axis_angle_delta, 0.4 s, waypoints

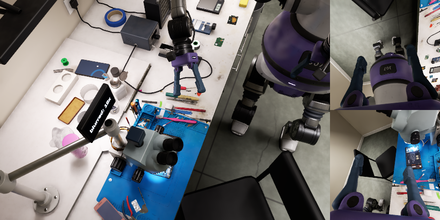R 478 -384 272, 75 42 -51, -1 -76 -65, 100. L 375 -37 381, 0 0 -100, 0 -100 0, 100. Camera 940 -211 1082, -40 -24 -88, -39 92 -7

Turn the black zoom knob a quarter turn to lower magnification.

right position: 2.9 -4.0 -4.1; rotation: 0.20 -0.87 -0.45 23.6
left position: 0.0 0.0 0.0
